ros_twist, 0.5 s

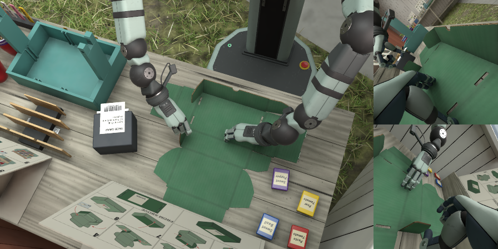R 593 -108 85, 8 13 -99, 52 84 16, 27, tips 14 12 90, 13 66 91, 5 37 63, -8 34 56. L 544 71 13, 1 -3 -100, -2 100 -3, 81, tips 13 8 102, 18 -89 104, 3 -90 105, -11 -90 102. Base. Camera 920 149 1111, -30 -22 -93, -36 93 -10

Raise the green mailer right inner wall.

right_twist: {linear: {x: -0.104, y: -0.144, z: -0.009}, angular: {x: 0.00, y: 0.00, z: -0.60}}
right_gripper: {position: 0.027}
right_thumb: {thumb_x: 0.000, thumb_y: 0.000, thumb_z: 0.000}
right_index: {index_x: 0.000, index_y: 0.000, index_z: 0.000}
right_middle: {middle_x: 0.000, middle_y: 0.000, middle_z: 0.000}
right_ring: {ring_x: 0.000, ring_y: 0.000, ring_z: 0.000}
left_twist: {linear: {x: 0.000, y: 0.000, z: 0.000}, angular: {x: 0.00, y: 0.00, z: 0.00}}
left_gripper: {position: 0.070}
left_thumb: {thumb_x: 0.000, thumb_y: 0.000, thumb_z: 0.000}
left_index: {index_x: 0.000, index_y: 0.000, index_z: 0.000}
left_middle: {middle_x: 0.000, middle_y: 0.000, middle_z: 0.000}
left_ring: {ring_x: 0.000, ring_y: 0.000, ring_z: 0.000}
cmd_vel: {linear: {x: 0.000, y: 0.000}, angular: {z: 0.000}}
